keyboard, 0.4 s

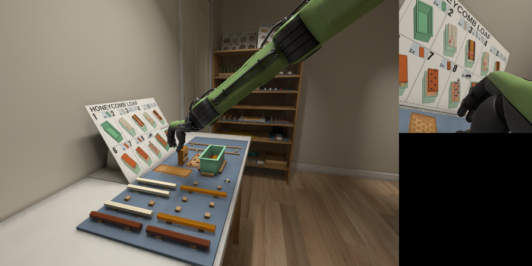R -91 223 672, -19 94 30, -60 -35 72, 20, tips 15 29 124, 24 64 125, 6 65 125, -10 40 66. Base. Camera 330, 0 25 97, 100 1 0

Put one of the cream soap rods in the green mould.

> a11 f19 s47 k2 e22 j1
